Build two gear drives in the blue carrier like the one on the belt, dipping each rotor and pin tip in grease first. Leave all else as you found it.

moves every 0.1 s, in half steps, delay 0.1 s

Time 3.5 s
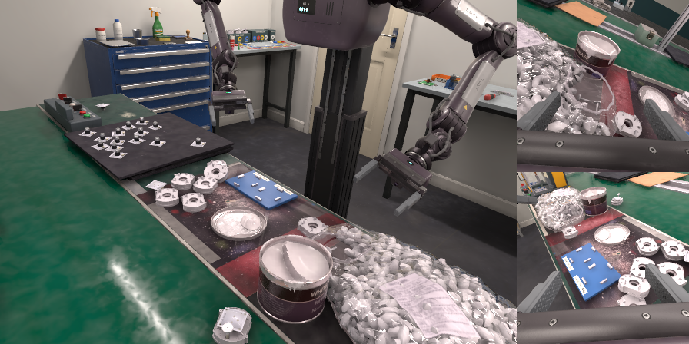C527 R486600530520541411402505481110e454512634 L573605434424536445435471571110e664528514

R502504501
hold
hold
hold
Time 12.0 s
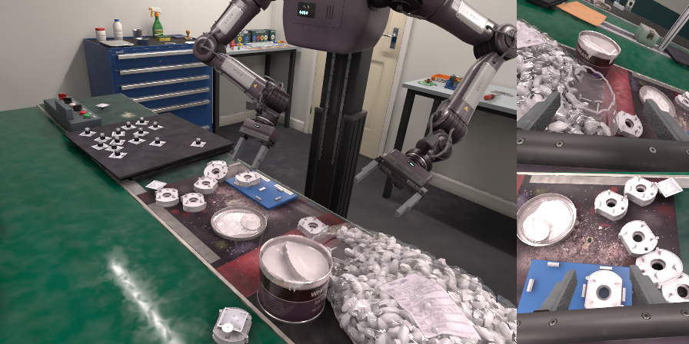C527 R493620496462577448418499558069e461553592 L573605435424535445436471571110e664528514

R446504458500456500500e500490569
R440504453500450500500e490482536
R434506450500448500500
R427506447500442497500
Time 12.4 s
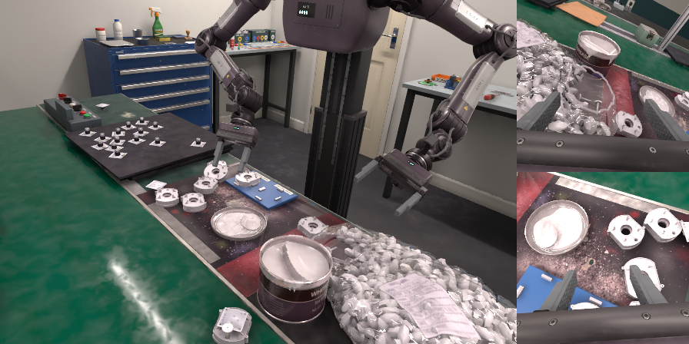C527 R481620486482576438404499526069e459549600 L574605434424535445435471571110e664528514

R420506443501436498500
R429502451501442498500
R447500464500458497500
R470498482500476497500
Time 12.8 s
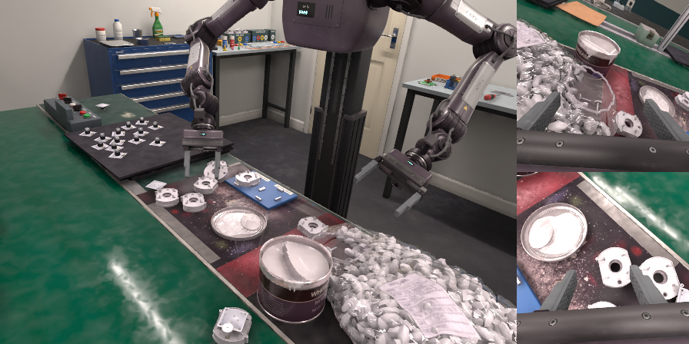C527 R465621474510577437401500483069e452544589 L573606434424536445435471571110e664528514

R491498495500490500500
R500498503
hold
hold
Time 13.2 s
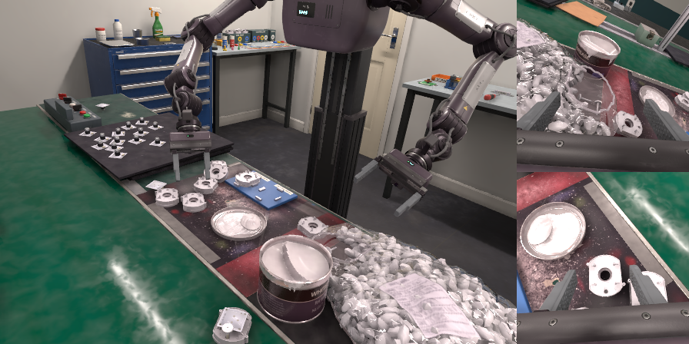C527 R463621473515577438403500476069e452543588 L574605435424535445436471571110e664528514

R500514494500502500500
R502534486
R506542484500502500500
R503542484
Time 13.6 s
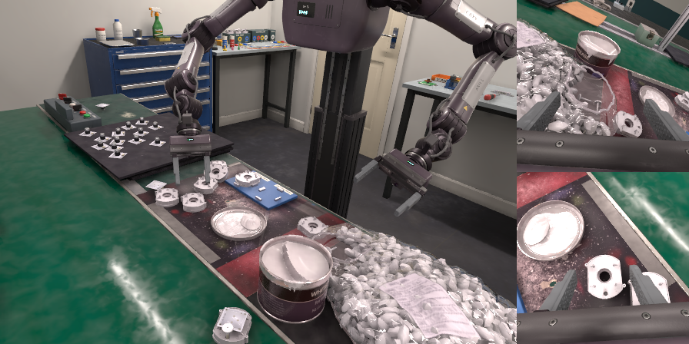C527 R463626470515577438403500477069e454545584 L573605434424535445435471571110e664528514

R502538486
R503532487
R502520491
hold
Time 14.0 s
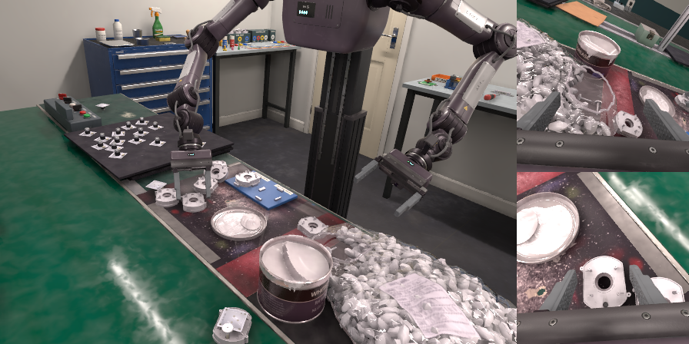C527 R464634467515577438403500477069e457548578 L573605434424535445435471571110e664528514

hold
R500498503500500500478
hold
hold
hold
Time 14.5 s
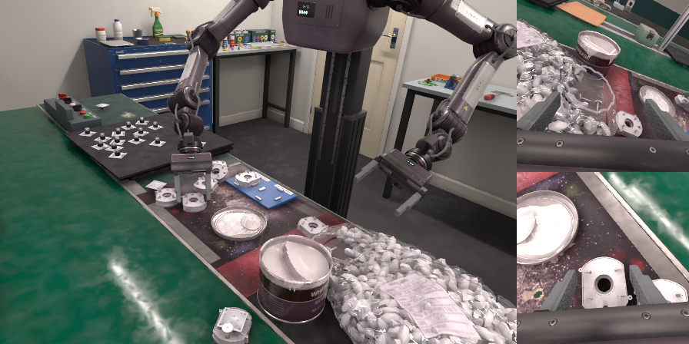C527 R464635467514577438403500477061e457548578 L573605434424535445435471571110e664528514

hold
hold
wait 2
R505474504500502500500
R513454506500508500500
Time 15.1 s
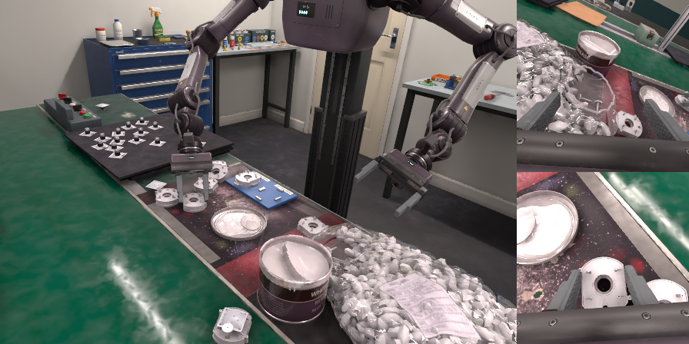C527 R465633467514577438402500478057e456548579 L573606434424535445435471571110e664528514

R542460513500528500500
R578478520499550502500
R599486526499562502500
R607490530497566500500
